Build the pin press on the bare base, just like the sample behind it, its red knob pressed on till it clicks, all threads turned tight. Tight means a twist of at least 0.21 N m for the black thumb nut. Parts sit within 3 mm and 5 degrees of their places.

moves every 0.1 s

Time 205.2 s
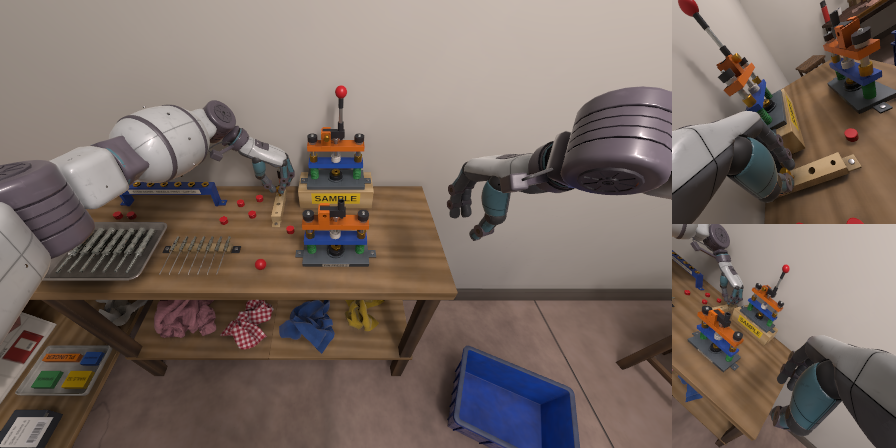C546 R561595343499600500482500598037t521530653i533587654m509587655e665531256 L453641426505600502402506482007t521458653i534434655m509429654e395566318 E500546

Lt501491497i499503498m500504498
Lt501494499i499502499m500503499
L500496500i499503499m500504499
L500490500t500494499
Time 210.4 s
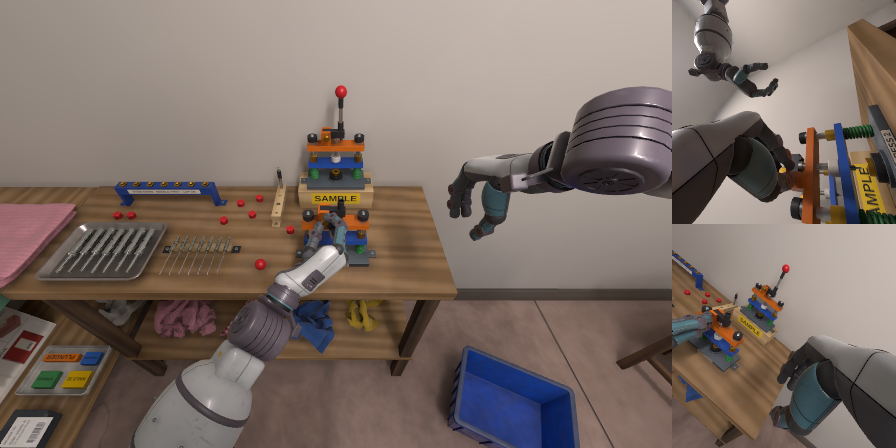C546 R561595343499600500482500598037t521530653i533587654m509587655e665531256 L494617360500500600413549500004t521456653i534435654m509429654e407652214 E500546

L500499514
hold
Lt501491497
hold
hold
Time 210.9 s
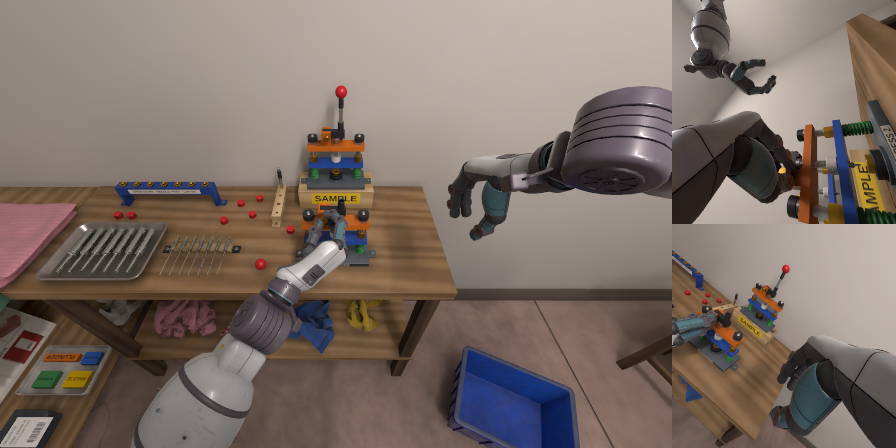C546 R561595343499600500482499598037t521530653i533587654m509587655e665531256 L494617362500501600413549499004t521457652i534436654m509430654e407652217 E500546

L500499504t501494499i499502499m500502499
Lt500499500i500501500m500501500
Lt500501500i500499500m500499500
Li500499500
Lt500501500i500498500m500498500
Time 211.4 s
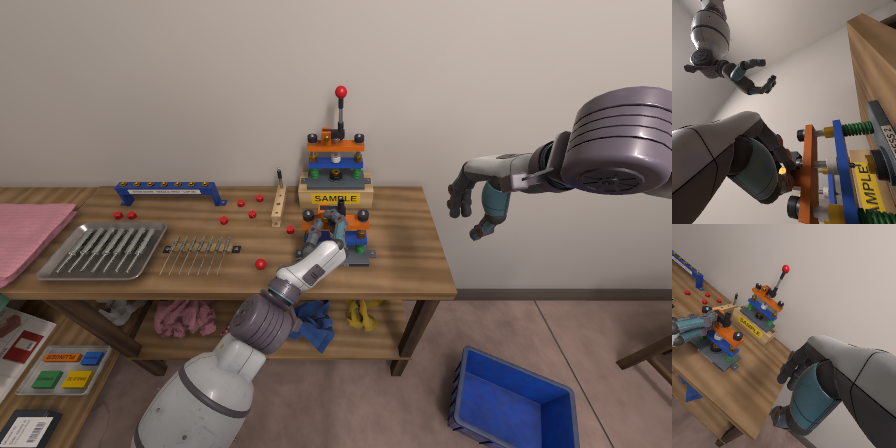C546 R561595343499600500482499598037t521530653i533587654m509587655e665531257 L494616362500500600413549500006t521458652i534434654m509429654e407652217 E500546

Lt500501500
Lt500505500i500496500m500496500
Lt499510500i500487500m500492500
L500500503t499514501i500483500m500491500
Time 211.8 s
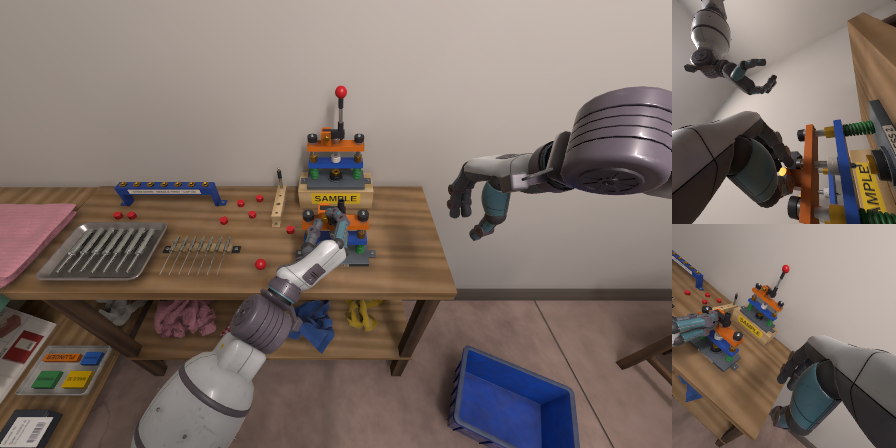C546 R561595343499600500482499598037t521530653i533587654m509587655e665531257 L494616362500500600413549500017t522461651i534425654m509422654e407652218 E500546

L499501501t499515502i500488500
L499501495t500509502i500496500
L500500487t500499500
L504497485t500494500
